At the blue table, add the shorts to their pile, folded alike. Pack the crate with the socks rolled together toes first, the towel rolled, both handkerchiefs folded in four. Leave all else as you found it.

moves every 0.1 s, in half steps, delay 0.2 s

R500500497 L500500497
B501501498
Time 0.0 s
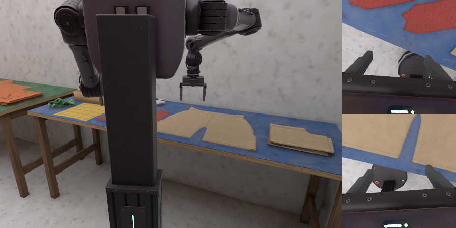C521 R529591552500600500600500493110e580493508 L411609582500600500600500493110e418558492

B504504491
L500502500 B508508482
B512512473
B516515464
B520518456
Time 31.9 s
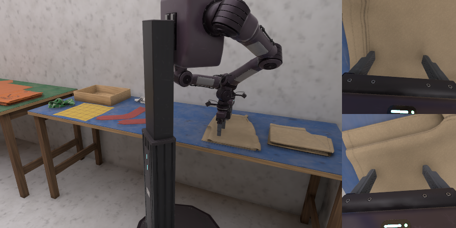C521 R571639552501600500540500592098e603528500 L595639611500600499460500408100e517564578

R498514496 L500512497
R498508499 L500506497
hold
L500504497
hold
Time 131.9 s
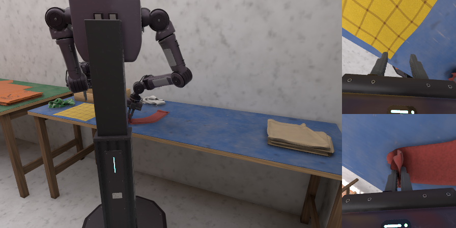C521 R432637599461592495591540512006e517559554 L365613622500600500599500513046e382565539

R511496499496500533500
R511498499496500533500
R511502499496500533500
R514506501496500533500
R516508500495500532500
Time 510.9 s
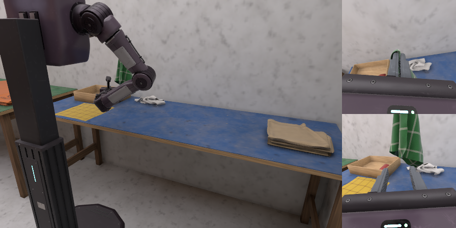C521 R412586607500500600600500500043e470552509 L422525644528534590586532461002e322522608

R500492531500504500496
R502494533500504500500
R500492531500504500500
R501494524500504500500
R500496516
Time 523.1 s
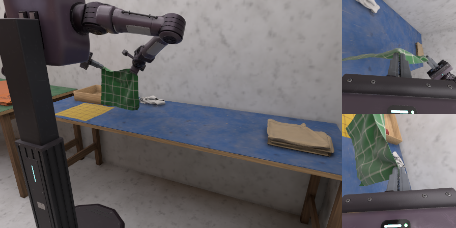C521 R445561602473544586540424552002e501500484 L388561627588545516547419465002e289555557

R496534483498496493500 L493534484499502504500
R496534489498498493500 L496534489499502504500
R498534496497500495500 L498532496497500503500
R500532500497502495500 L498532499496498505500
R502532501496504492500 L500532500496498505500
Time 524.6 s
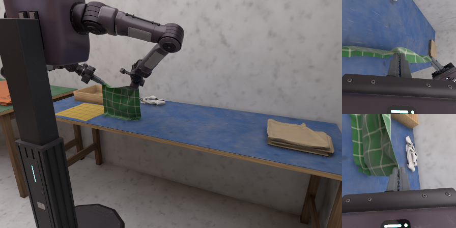C521 R446587603485556581529424558002e500510497 L389587628582556515557422474002e293557556

R512530526495504493500 L510528526498496506500
R513530529495504493500 L513530529496498505500
R513528531496504492500e493510540 L513530531496496505500
R515528536497504495500 L515528536496496505500
R518528538497504495500 L515528538497496503500
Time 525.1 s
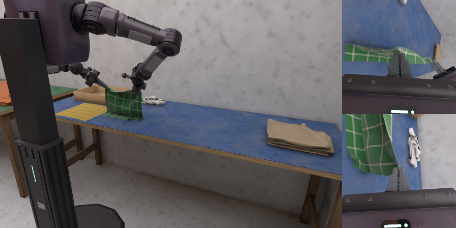C521 R450595611491561579526425560002e499514506 L392595636579560515562424478002e299558563

R518528541495502493500 L518528541497496503500
R518528544495502493500 L518528544496496505500
R520526548496504492500 L519526549496498505500
R522526552496504492500 L521526553496496505500
R524526556495504493500 L524526556498496506500
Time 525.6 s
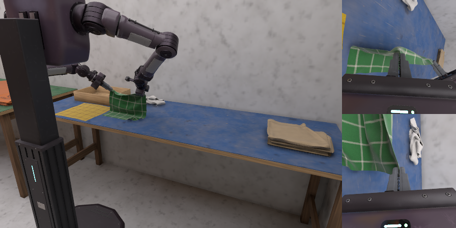C521 R455603623497564577524426563002e495519517 L397602648576563515565426483002e308556574

R524524556497504495500 L524526556498496506500
R521520546497504495500e477508543 L519520549497496503500
R515514533e482502534 L515514536497498503500
R506506518500502497500 L507506516
hold
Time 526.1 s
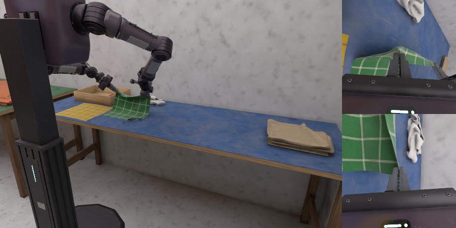C521 R461609638504567575522427564002e489522529 L404609662573566515568428488002e320549587

hold
hold
R501500498
hold
R501500498 L497502500
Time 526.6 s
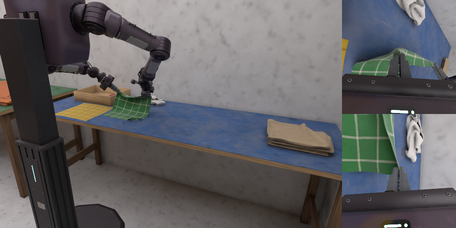C521 R462609639505567574522427564002e488522529 L404609664572567515569429488002e321549588

R501500498
R501500498
hold
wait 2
R502500504 L502500504
R505500512503498500500 L505500512500498497500
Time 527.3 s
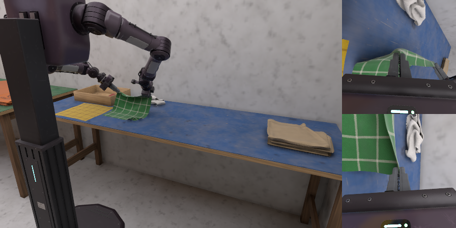C521 R462609639505567574522427564002e488522529 L404609664572567515569429488002e321549588

R508502522 L508500522501496496500
R510502526503500500500 L510500529503494497500
R511500530506500499500 L511500530501494496500
R511500530506500499500 L513500529501494496500
R510500529506500499500 L513500529501494496500
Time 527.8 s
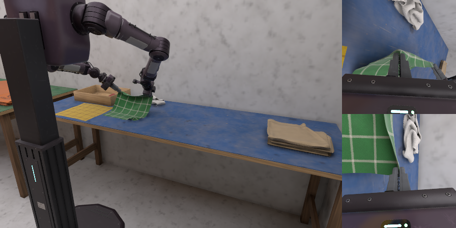C521 R465609645505565576521425563002e485523533 L406609670574565518567427490002e325545592

R511500527 L511500527503494497500
R511500522503500500500 L508500522503494497500
R506498515503500500500 L504500517
R502500507 L502500507501498498500
hold
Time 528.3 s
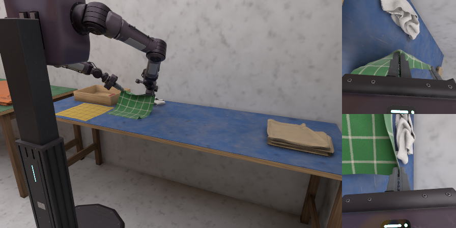C521 R468609653504562578521423560002e482525536 L409610677575562522565424492002e332539597

hold
hold
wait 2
R497500497
L498500496
hold
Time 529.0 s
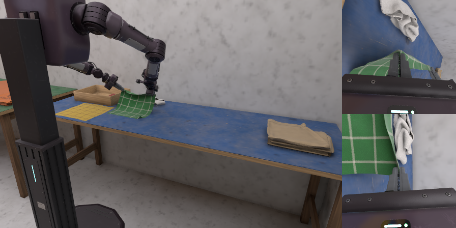C521 R468609653504562579521422560002e482525537 L409609678575562523565424492002e332539597

L498500496
hold
hold
R493502489500502500500 L496500489497500500500
R489502478498504499500 L491500480
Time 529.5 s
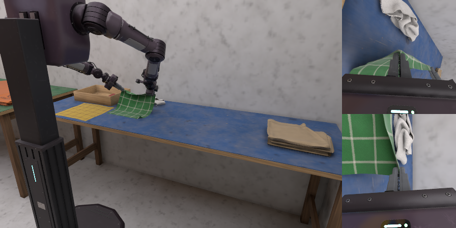C521 R468609653504562579521422560002e482525537 L409609678575562523565424492002e332539597

R486502470495506496500 L484502472497502503500
R482504462494506498500 L482504465496502505500
R481508461494506498500e509494492 L482506465493502505500
R482510462493506496500 L484510463493502505500
R480510465493506496500 L484510466496502505500
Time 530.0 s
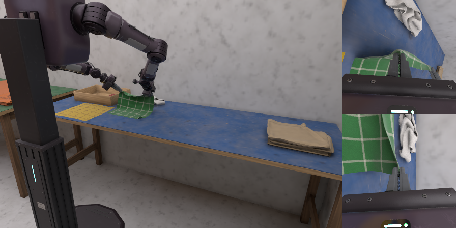C521 R464610645510565576523425562002e484524533 L406610671573565520567426494002e325546591

R481512463494506498500 L483512468496502505500
R482512465494506498500 L484512469495502503500
R484514466494508498500 L484514469495502503500
R484516469495506496500 L486516470495500503500
R484518469497506497500 L486518470
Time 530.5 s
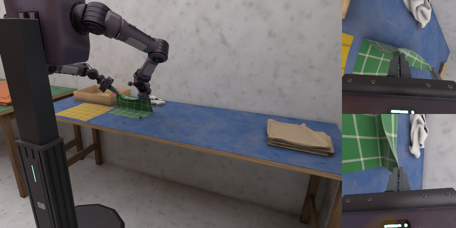C521 R459613636516569571525428565002e485525531 L402613662571569515570429496002e320550586

R484522469498506499500 L486520473499498502500
R484526469498506499500 L486524473497498500500
R483528470498504499500 L489528473497498500500
R484530472500504497500 L488530474497498500500
R486532473498504496500 L489532475497498500500
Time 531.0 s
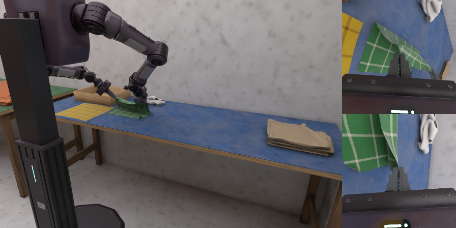C521 R455619628520570568527429565002e484528529 L398619655570570514571430500002e316554580

R489534473497506497500 L488534477499496502500
R488532474 L489532478
R488532474500504497500e489510507 L491532477497498500500
R489534475 L489532478
R491532480498502499500 L489534478498498499500
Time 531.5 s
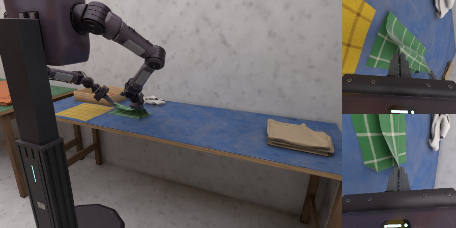C521 R451628621525571566528429565002e481533530 L395628649569571515571430503002e315557575

R489534478498502499500 L492534481498498499500
R491534480 L494534482497498500500
R493530484500502497500 L493530486
R496522489 L493522489500498500500
hold
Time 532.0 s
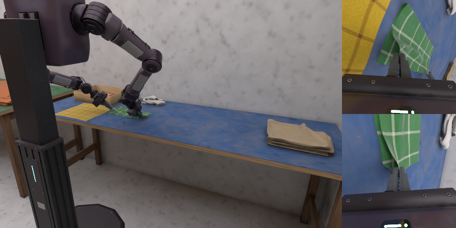C521 R449637616528571565528429565002e477537530 L393637644569571514571430505002e315558573

R498504496
L500500500
hold
R498500499
hold
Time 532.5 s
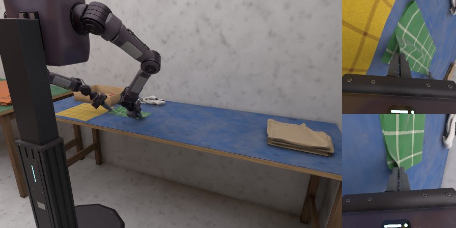C521 R448638615528571565528429565002e476538530 L393638644569571515571430506002e315558572

L498500496
R500502497 L497502495498498499500
R500504497 L495504493
R498504496 L495506491497498500500
R498504496 L493506489496496499500
R499504494 L493504489496496499500
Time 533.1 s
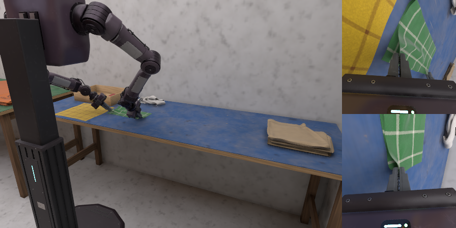C521 R448638615528571565528429565002e476538530 L392638643569571515571430508002e314559571

L494504492
R500502497 L497502495
L498502496500498500500
hold
hold
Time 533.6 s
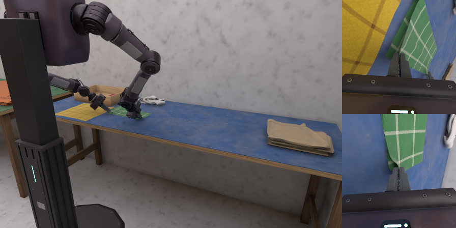C521 R448639614528571565528429565002e476538530 L391639641569571515570429511002e313559569

hold
hold
R501502498500500500510 L500500497500500500510
R501502498500500500509 L498500499500500500509
L498502499
R498500499
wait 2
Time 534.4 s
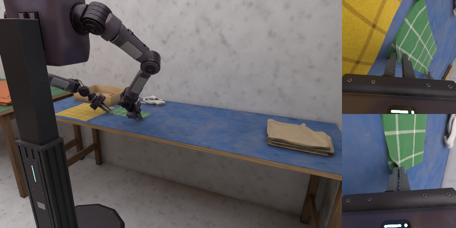C521 R448639614528571565528429565011e476538530 L390639641569571515570430511011e313560569

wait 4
R499500494 L497498497
R498496490 L493494496
R494490485 L485490496
R491486482 L483488496
R491486482 L481486495
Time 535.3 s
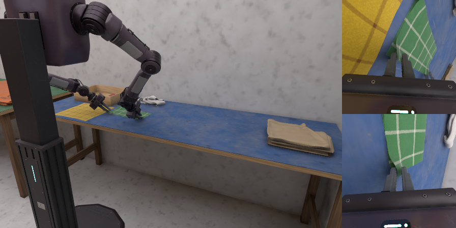C521 R448638613528571565528429565011e477537529 L389638641569571515570430511011e311560568

R494484482 L482484493
R492482481 L481480495
R492478481 L481476495
R491472480 L479472493
R492466478500500500504 L477466494500500500504
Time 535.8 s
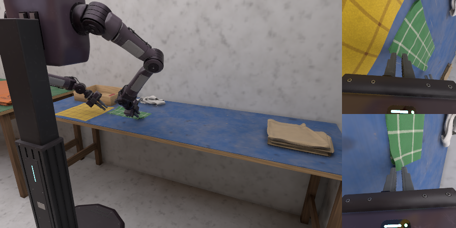C521 R446633608528571565528429565011e481535527 L384633640569571515570430511011e306560565

R491458477e522476492 L477458494
R489454475500500500505 L477452494500500500505
R491458480 L482458493
R494468485 L484468494
R498482493 L491484498
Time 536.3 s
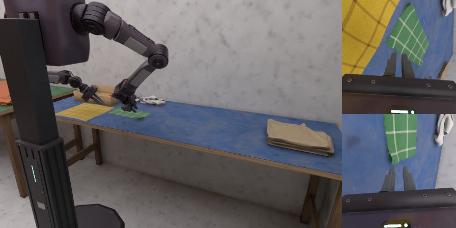C521 R443621602528571565528429565016e487529524 L378621638569571515570430511016e299559562

L498496499
hold
hold
L500502497
hold
hold
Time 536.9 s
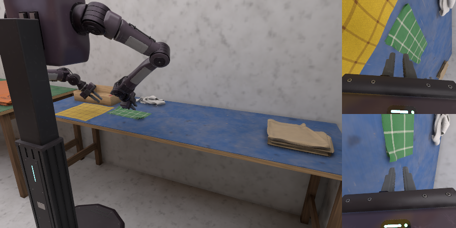C521 R443619601528571565528429565016e487528523 L377619638569571515570430511016e298558561

hold
hold
hold
L500500500
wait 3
R500498500 L501498498505506504500
R502496504499500502500 L503494500511512506500
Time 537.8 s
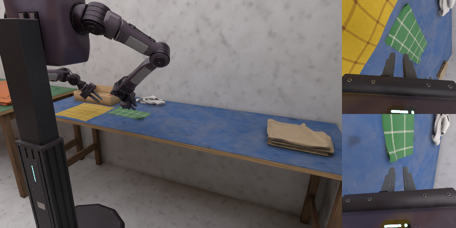C521 R443619601528571565528429565016e487528523 L377619638569571515570430511016e298558561

R504494508496500502500 L506488502517516511500
R504492511493500502503 L507484504521520515503
R505490512495500503500 L507484504521524515500
R504490511495500503500 L507486501521524515500
R503490513495500503500 L509484502523524516500
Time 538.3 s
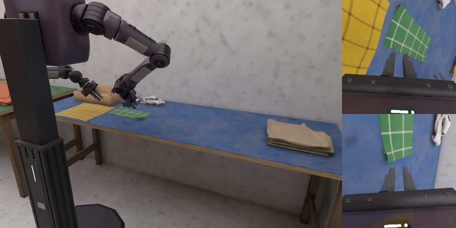C521 R444616604526574562529432568016e488529521 L379615639563576515577438488016e297557565

R505490512493500502500 L509484502523522516504
R505490512493500502500 L509486502523522516500
R505490512495500503503 L509488502523524516500
R503492513495502503500 L510488503523524516500
R503492513493500502500 L512488502523522516500
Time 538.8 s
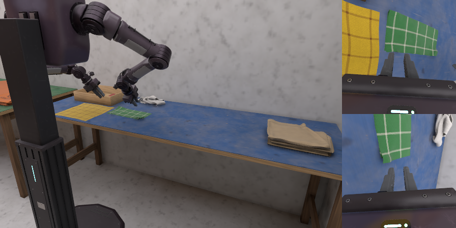C521 R445613608524578558531437571022e488530519 L381611640555581519580456459021e295554569

R503492513493500502500 L512488502523522516500
R504492514495500503500 L510490500521522515503
R504492514496500502500 L512492502521524515500
R504492514494500501503 L510494503523524516504
R503494513493500502500 L510494503523522516500
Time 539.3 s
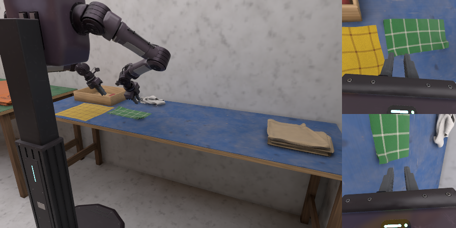C521 R446611612523582553533442575022e486533520 L384608641547584526573479434021e295552573

R503494513495500503504 L512494502523522516505
R503496513495500503500 L512496502520524517500
R504496514495500503504 L513498503516526518500
R503494515495500503500 L512498505513526519500
R503494515494500501500 L513498503510528519503
